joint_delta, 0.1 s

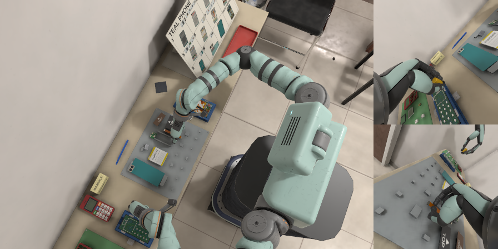R joints 75 39 -62 96 105 -65 -4, 482 26 8, 0 4 -100, 5 100 4, 0, tips 15 30 91, 16 46 91, 5 37 55. L joints 69 106 -57 130 89 -64 73, 464 341 120, 0 0 -100, -100 -1 0, 5, tips 12 -30 104, 20 -48 105, 5 -48 105. Torso joints 194. Base. Camera 302 305 1257, 13 -26 -96, -90 -44 0

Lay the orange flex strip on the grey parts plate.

R494499501501491507495501t500503499i500497498m500500500 L500500500500500500500495t503481492i497513495m500507497 B500500500
